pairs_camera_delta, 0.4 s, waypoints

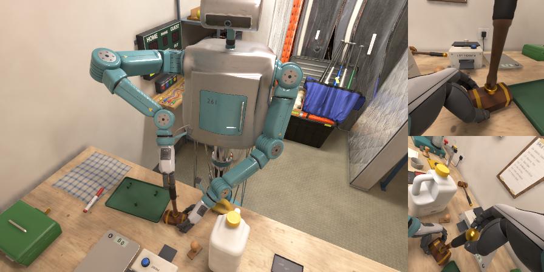R -120 160 811, -1 77 64, 1 64 -77, 32, tips 15 23 124, 24 71 125, 6 70 125. L -95 361 966, -66 46 59, 24 -62 75, 49, tips 15 -13 124, 21 -77 125, 4 -77 125. Base. Camera 1829, 1 -77 -64

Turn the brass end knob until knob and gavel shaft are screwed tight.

R: position x=-1 y=+2 z=-2 rotation rx=+0.3 ry=-23.2 rz=-19.6 grip=-1 thumb thumb_x=-1 thumb_y=+0 thumb_z=+0 index index_x=+0 index_y=+0 index_z=+0 middle middle_x=+0 middle_y=+0 middle_z=+0 | L: position x=+1 y=+2 z=+2 rotation rx=+0.1 ry=+0.1 rz=-0.1 grip=-15 thumb thumb_x=+2 thumb_y=-36 thumb_z=-9 index index_x=+0 index_y=+24 index_z=-6 middle middle_x=+0 middle_y=+13 middle_z=-3 | base forward=+0 left=+0 turn_left=+0.0
